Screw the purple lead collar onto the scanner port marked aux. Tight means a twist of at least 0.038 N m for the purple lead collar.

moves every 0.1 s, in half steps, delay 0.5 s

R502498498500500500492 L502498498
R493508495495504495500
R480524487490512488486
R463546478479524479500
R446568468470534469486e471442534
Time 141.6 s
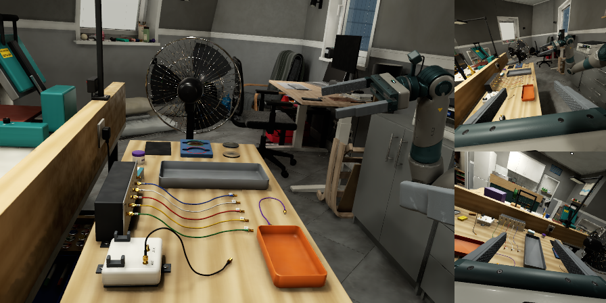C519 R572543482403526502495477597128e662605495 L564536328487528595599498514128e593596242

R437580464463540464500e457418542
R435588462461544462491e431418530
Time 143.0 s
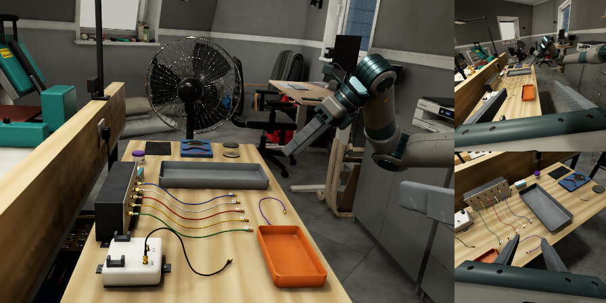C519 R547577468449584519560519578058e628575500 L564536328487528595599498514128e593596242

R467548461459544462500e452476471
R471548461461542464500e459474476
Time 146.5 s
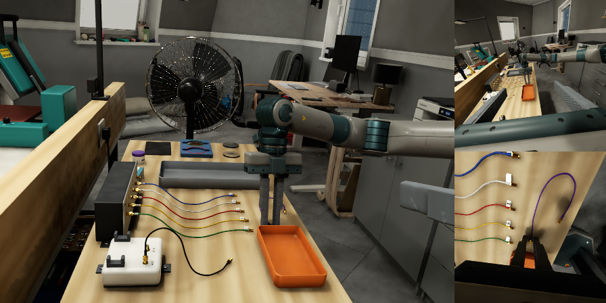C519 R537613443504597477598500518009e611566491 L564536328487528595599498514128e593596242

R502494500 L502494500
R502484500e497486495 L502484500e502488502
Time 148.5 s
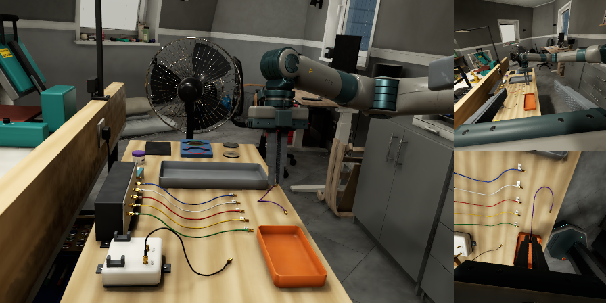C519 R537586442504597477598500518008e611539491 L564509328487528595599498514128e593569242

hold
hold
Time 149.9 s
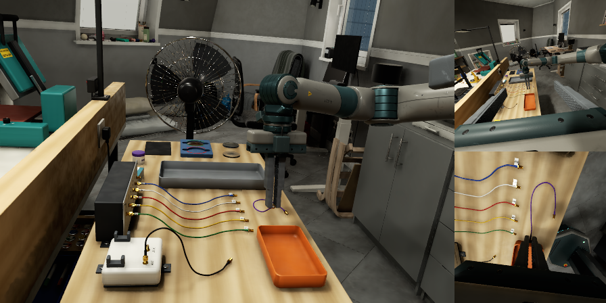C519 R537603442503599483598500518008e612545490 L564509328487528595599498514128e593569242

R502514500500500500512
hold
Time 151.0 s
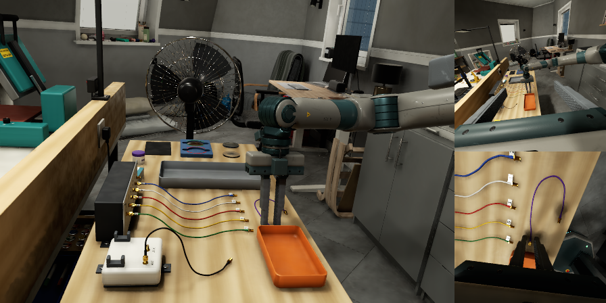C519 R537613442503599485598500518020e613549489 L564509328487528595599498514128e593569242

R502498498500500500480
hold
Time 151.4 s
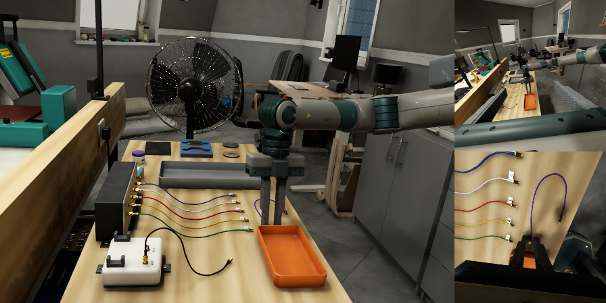C519 R537613441503599485598500520020e612550488 L564509328487528595599498514128e593569242

R502498498502500500500
R500496498514500504500
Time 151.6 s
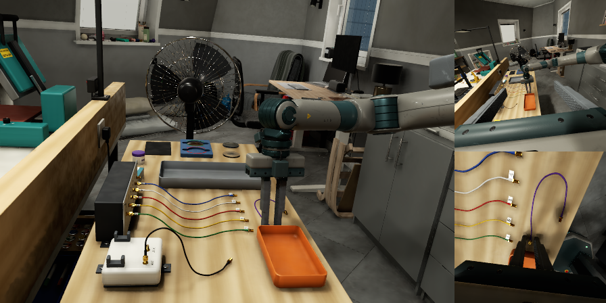C519 R538613441503599485598500520012e612550488 L564509328487528595599498514128e593569242

R500496500525500506500
R502494500535500507500
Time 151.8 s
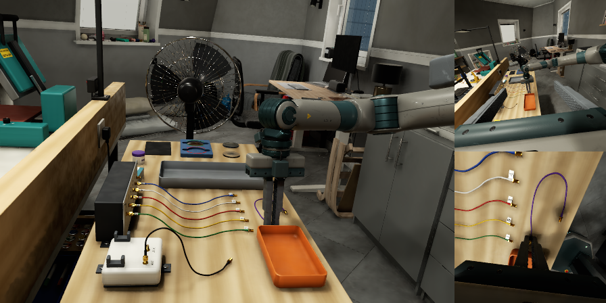C519 R538613441503599485598500520008e612550488 L564509328487528595599498514128e593569242

R502496500541500508500
R502494498543498509500
R502494500541500508512
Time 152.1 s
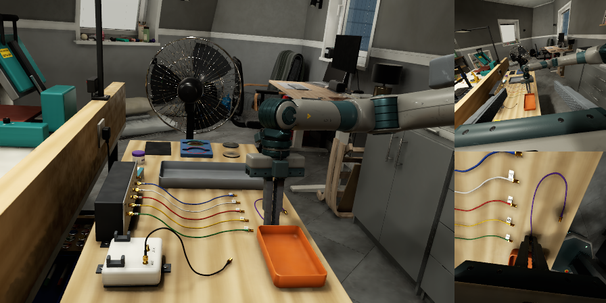C519 R538613441503599486598500520008e612550488 L564509328487528595599498514128e593569242

R502496500529500506500
R500496500518500505500
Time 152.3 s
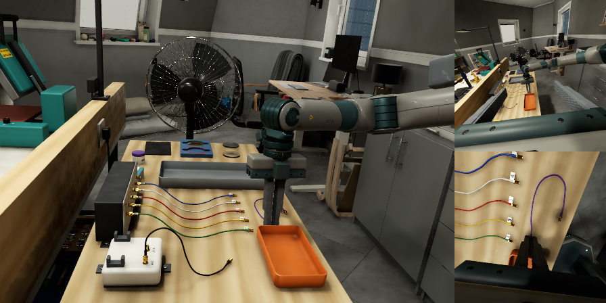C519 R537613441501600495598500520008e611549487 L564509328487528595599498514128e593569242

hold
R502498498500500500500
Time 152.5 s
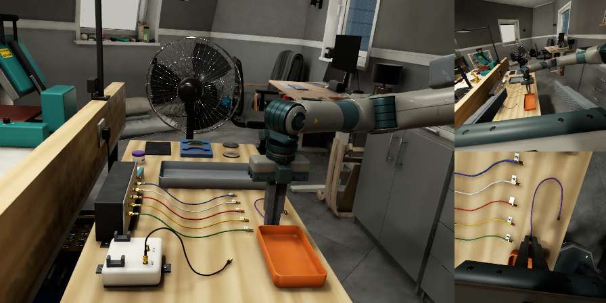C519 R538613441499600507598500520008e608549485 L564509328487528595599498514128e593569242

R502498500486500498500
R502500500475500494500
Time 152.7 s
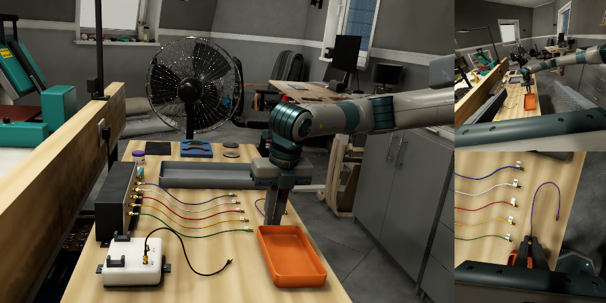C519 R538613441497598518598500520020e606548483 L564509328487528595599498514128e593569242

R502500500463500492500
R502498498459500492500
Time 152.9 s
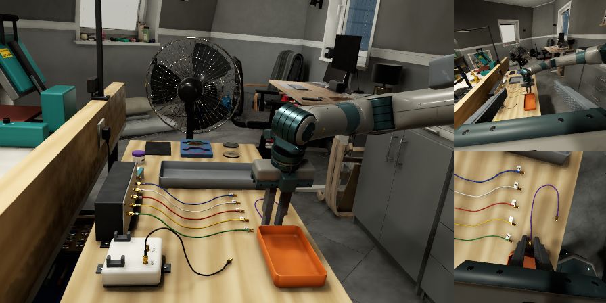C519 R537613441496598520598500520020e605548482 L564509328487528595599498514128e593569242

R502498500459500492500
R502498498465500493500
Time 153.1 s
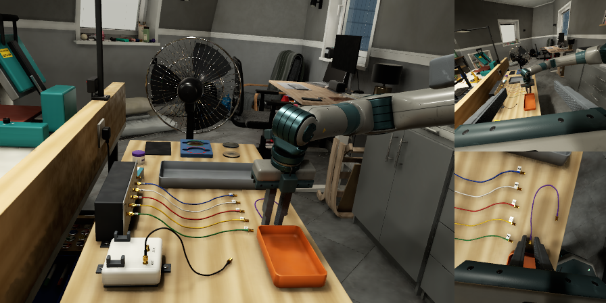C519 R537613441496598519598500520020e606548483 L564509328487528595599498514128e593569242

R500496500476500496500
R500496498
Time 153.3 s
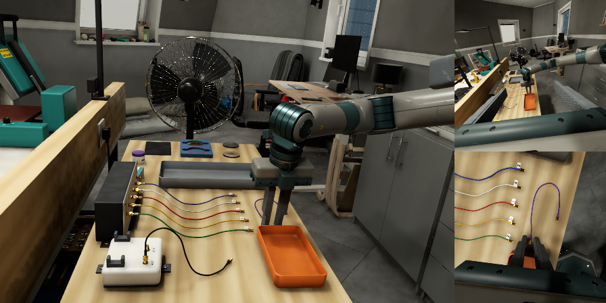C519 R537613441498600510598500520020e608549484 L564509328487528595599498514128e593569242

hold
hold
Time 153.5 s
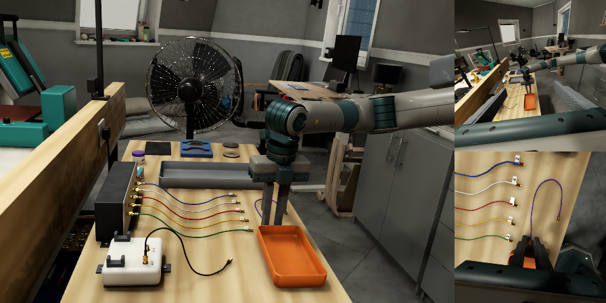C519 R538613441501600498598500520020e610549486 L564509328487528595599498514128e593569242

hold
R505500497492498497500
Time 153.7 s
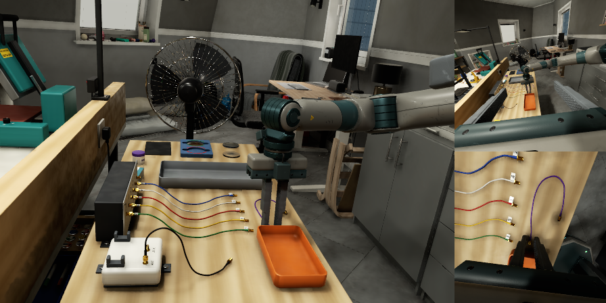C519 R537613441503599490598500520020e611549487 L564509328487528595599498514128e593569242

R505502495486498496500
R505502495
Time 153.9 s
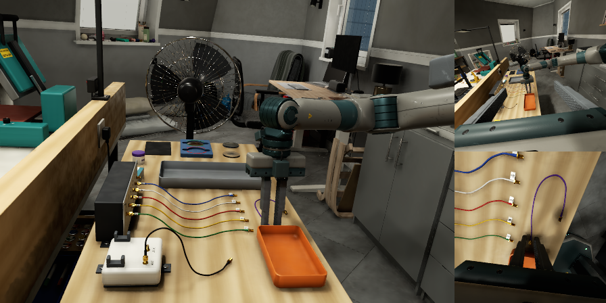C519 R537613441502599488598500520020e612549488 L564509328487528595599498514128e593569242

R503502496492498499500
R502502498
hold
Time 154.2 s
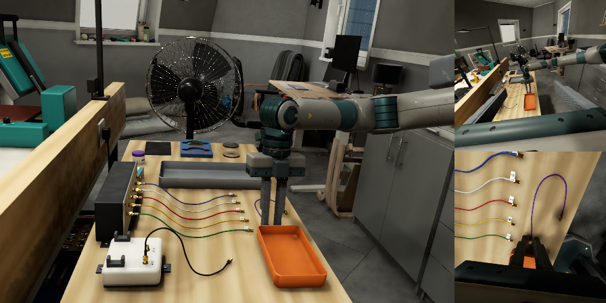C519 R537613441502599487598500520020e612549488 L564509328487528595599498514128e593569242

hold
R502502498500500500480
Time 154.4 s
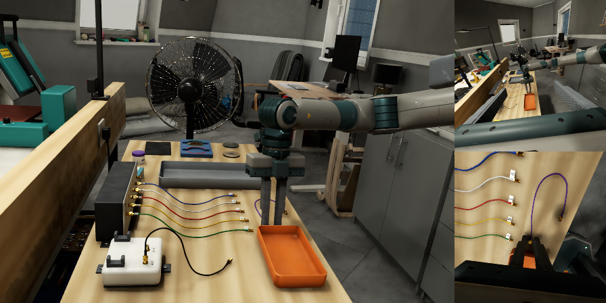C519 R538613440504599483598500521020e612550488 L564509328487528595599498514128e593569242

hold
hold
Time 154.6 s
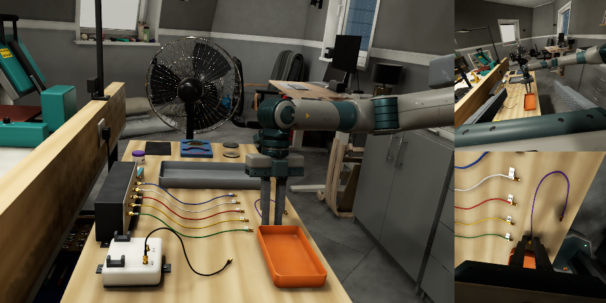C519 R538613440504598482598500521020e613550488 L564509328487528595599498514128e593569242

hold
hold
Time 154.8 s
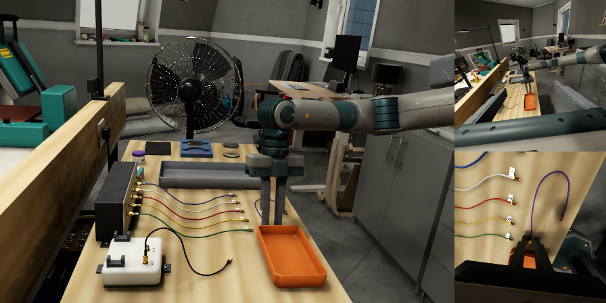C519 R538613440504598481598500521020e613550488 L564509328487528595599498514128e593569242

hold
R500486498
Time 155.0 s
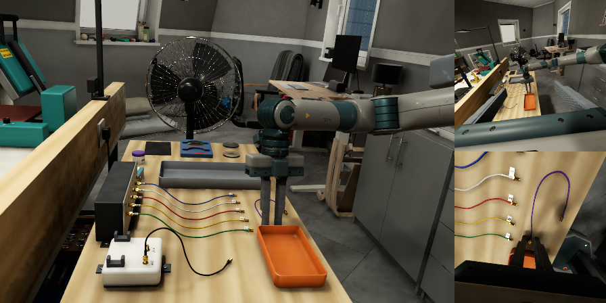C519 R538613440504598481598500521008e613550488 L564509328487528595599498514128e593569242

R498470498
R496444497
R494426499
R494414499
R492410499
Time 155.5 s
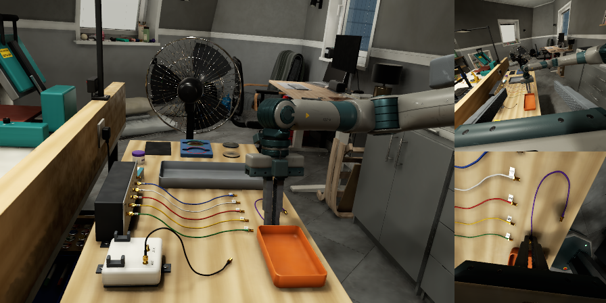C519 R538613440504598481598500521008e613550488 L564509328487528595599498514128e593569242

R492410499
R492412499
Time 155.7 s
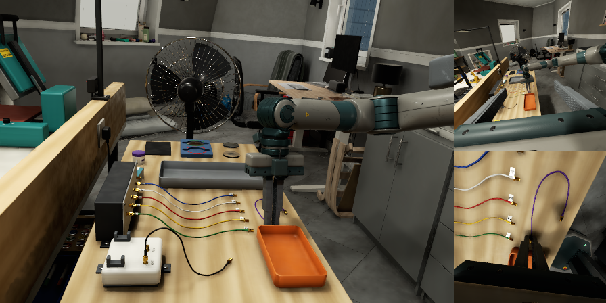C519 R537611440504598481598500521008e612549488 L564509328487528595599498514128e593569242

R494422497
R496438497
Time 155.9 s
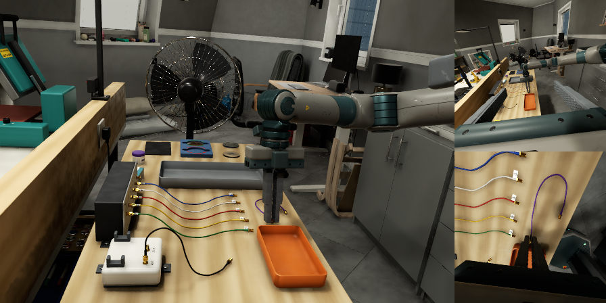C519 R537605440504598481598500522008e611546488 L564509328487528595599498514128e593569242

R498460498
R500478498
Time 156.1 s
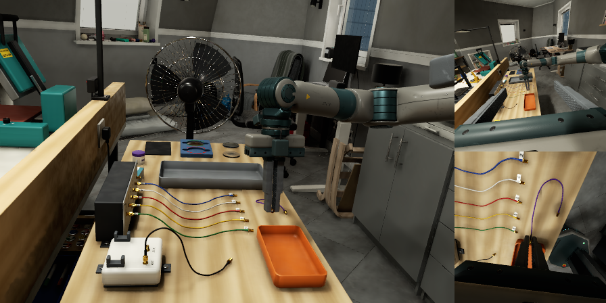C519 R536598440504598481598500521008e609543489 L564509328487528595599498514128e593569242

hold
hold
